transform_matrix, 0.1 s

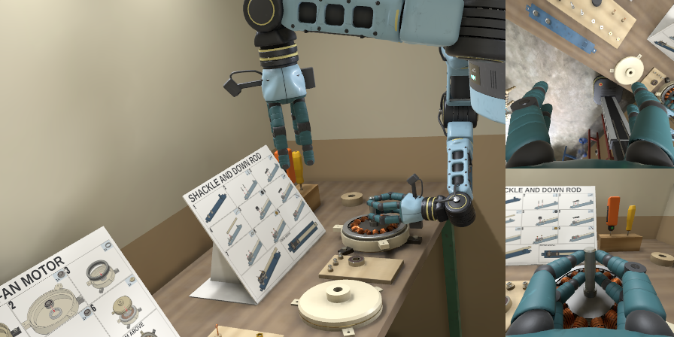R 321 -290 95, 85 -53 -2, -53 -85 0, 9, tips 18 -12 130, 19 13 131, -19 13 131, -19 -13 131. L 544 278 435, 0 0 -100, 0 -100 0, 112, tips 19 66 131, 19 -66 131, -19 -66 131, -19 66 131. Base. Camera 598 1224 677, 1 -96 -27, -99 3 -16
right matrix: 0.018 -0.532 0.847 0.321 -0.013 -0.847 -0.532 -0.290 1.000 -0.001 -0.022 0.095; gripper: 0.009; thumb: 0.018 -0.012 0.130; index: 0.019 0.013 0.131; middle: -0.019 0.013 0.131; ring: -0.019 -0.013 0.131
left matrix: 1.000 0.001 -0.003 0.544 0.001 -1.000 0.001 0.278 -0.003 -0.001 -1.000 0.435; gripper: 0.112; thumb: 0.019 0.066 0.131; index: 0.019 -0.066 0.131; middle: -0.019 -0.066 0.131; ring: -0.019 0.066 0.131
base: 0.000 0.000 0.000

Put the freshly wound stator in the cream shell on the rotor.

right matrix: 0.025 -0.532 0.847 0.320 -0.021 -0.847 -0.531 -0.290 0.999 -0.005 -0.032 0.093; gripper: 0.011; thumb: 0.018 -0.014 0.130; index: 0.019 0.015 0.131; middle: -0.019 0.015 0.131; ring: -0.019 -0.015 0.131
left matrix: 1.000 0.001 -0.001 0.543 0.001 -1.000 0.000 0.279 -0.001 0.000 -1.000 0.435
